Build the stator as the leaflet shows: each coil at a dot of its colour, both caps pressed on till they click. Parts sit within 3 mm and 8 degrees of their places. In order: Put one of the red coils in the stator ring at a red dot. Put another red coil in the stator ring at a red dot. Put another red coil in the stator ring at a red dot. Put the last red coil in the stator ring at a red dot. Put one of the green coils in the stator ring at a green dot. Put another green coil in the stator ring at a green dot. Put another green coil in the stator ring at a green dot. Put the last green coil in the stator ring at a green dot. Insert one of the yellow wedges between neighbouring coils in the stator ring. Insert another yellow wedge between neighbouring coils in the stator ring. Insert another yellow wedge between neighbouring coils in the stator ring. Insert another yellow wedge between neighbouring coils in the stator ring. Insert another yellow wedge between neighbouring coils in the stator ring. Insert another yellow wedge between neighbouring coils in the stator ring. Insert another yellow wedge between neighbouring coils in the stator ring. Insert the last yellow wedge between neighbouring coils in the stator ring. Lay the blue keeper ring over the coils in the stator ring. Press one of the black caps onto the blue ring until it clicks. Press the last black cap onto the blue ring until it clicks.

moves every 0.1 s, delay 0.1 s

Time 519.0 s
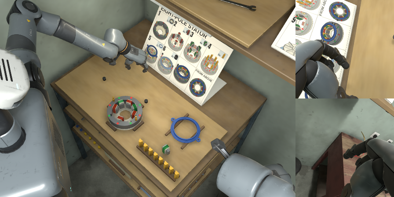C555 R561679313501600500595499530071t517487622i529605624m506544575r487540567e498659231 L490774484494598519401492509036t517489624i527418625m506456575r487460566e397676459

L540496452495513501500
R501500501 L536497449495513500500
L533497446495513500500
L527498444496512500500
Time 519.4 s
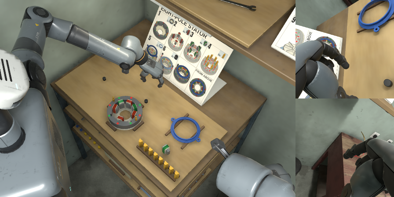C555 R561679313501600500595500530071t517487622i529605624m506544575r487540567e498659231 L504773465496599513404492526036t517489624i527418625m506456575r487460566e403682459

L524499442496512500500
L520500441496512500500
L516501440496512500500
L512502438495512499500
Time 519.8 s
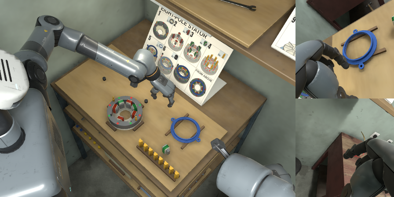C555 R561679313501600500595499530071t517487622i529605624m506544575r487540567e498659231 L514773439497600508410494544036t517489624i527418625m506456575r487460566e411691458

L510502439495512499500
L507502442496511499500
L503503449497510499500
L501503455497508499500
